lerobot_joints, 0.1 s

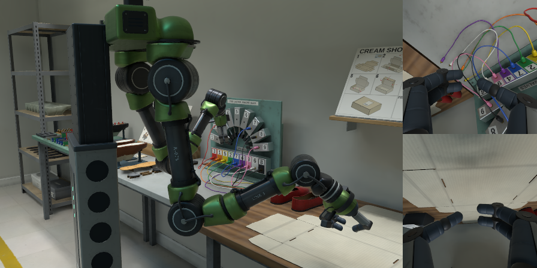R joints 35 0 121 0 -69 -132, 516 -440 124, 55 20 -81, -35 94 0, 23, tips 0 -20 130, 12 20 130, -12 20 130. L joints 11 18 126 -28 -105 -141, 533 352 229, 19 -3 -98, 45 89 6, 22, tips 0 20 129, 12 -19 131, -12 -19 131. Torso joints 597. Base. Camera -255 -1171 564, 40 90 -17, 92 -40 -1
{"right_j1.pos": 34.6, "right_j2.pos": -0.4, "right_j3.pos": 121.1, "right_j4.pos": -0.2, "right_j5.pos": -69.1, "right_j6.pos": -131.5, "right_grip.pos": 18, "right_thumb_x.pos": 0.0, "right_thumb_y.pos": -20.2, "right_thumb_z.pos": 129.6, "right_index_x.pos": 11.5, "right_index_y.pos": 19.6, "right_index_z.pos": 130.4, "right_middle_x.pos": -11.5, "right_middle_y.pos": 19.7, "right_middle_z.pos": 130.2, "left_j1.pos": 11.3, "left_j2.pos": 17.5, "left_j3.pos": 125.8, "left_j4.pos": -27.9, "left_j5.pos": -104.8, "left_j6.pos": -141.1, "left_grip.pos": 18, "left_thumb_x.pos": 0.0, "left_thumb_y.pos": 20.0, "left_thumb_z.pos": 128.9, "left_index_x.pos": 11.5, "left_index_y.pos": -19.3, "left_index_z.pos": 130.8, "left_middle_x.pos": -11.5, "left_middle_y.pos": -19.2, "left_middle_z.pos": 131.0, "t1.pos": 596.9, "forward.pos": 0.0, "left.pos": 0.0, "turn_left.pos": 0.0}

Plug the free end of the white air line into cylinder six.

{"right_j1.pos": 34.6, "right_j2.pos": -0.4, "right_j3.pos": 121.1, "right_j4.pos": -0.1, "right_j5.pos": -69.1, "right_j6.pos": -131.5, "right_grip.pos": 18, "right_thumb_x.pos": 0.0, "right_thumb_y.pos": -20.2, "right_thumb_z.pos": 129.7, "right_index_x.pos": 11.5, "right_index_y.pos": 20.4, "right_index_z.pos": 130.5, "right_middle_x.pos": -11.5, "right_middle_y.pos": 19.5, "right_middle_z.pos": 130.5, "left_j1.pos": 7.2, "left_j2.pos": 11.5, "left_j3.pos": 124.9, "left_j4.pos": -21.2, "left_j5.pos": -99.4, "left_j6.pos": -139.9, "left_grip.pos": 18, "left_thumb_x.pos": 0.0, "left_thumb_y.pos": 20.0, "left_thumb_z.pos": 128.9, "left_index_x.pos": 11.5, "left_index_y.pos": -19.2, "left_index_z.pos": 130.9, "left_middle_x.pos": -11.5, "left_middle_y.pos": -19.1, "left_middle_z.pos": 130.9, "t1.pos": 597.0, "forward.pos": 0.1, "left.pos": 0.0, "turn_left.pos": 0.0}
